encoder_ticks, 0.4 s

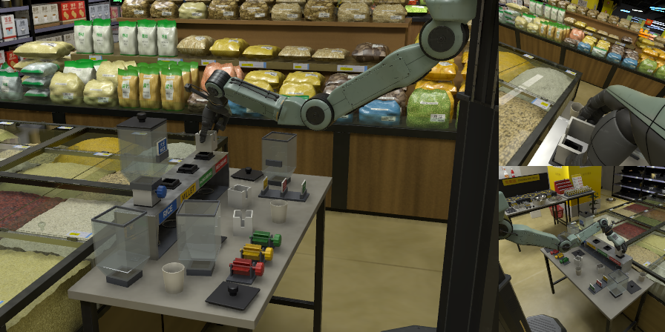R joints 40 50 57 -35 -84 87, 606 -588 938, 28 -19 -94, -55 -83 0, 52, tips 19 19 149, 31 90 150, 8 90 150, -14 52 67. Torso joints 603. Base. Camera 1031 1436 1512, -26 -91 -32, -96 28 -1
2503,2614,2700,1649,1089,3032,52,19,19,149,31,90,150,8,90,150,-14,52,67,603,0,0,2048

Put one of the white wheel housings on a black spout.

2500,2628,2665,1648,1109,3049,38,21,45,144,30,75,148,8,78,147,-14,52,67,603,0,0,2048
